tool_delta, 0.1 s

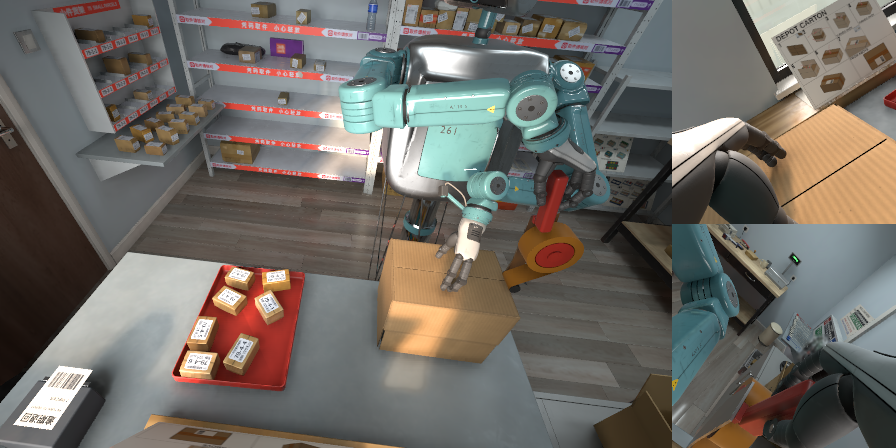R 440 330 481, 11 99 -4, 98 -12 -16, 17, tips 14 32 124, 22 63 125, 5 65 125. L 299 559 492, -27 96 -1, 11 4 99, 90, tips 16 6 124, 21 -99 126, 5 -98 124. Base. Camera 797, 4 66 75, 100 -6 0

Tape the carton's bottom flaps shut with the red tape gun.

R497474498496501499485t503525490i498481493m500488495 L497501508500499500498t499498500i500500500m499500501
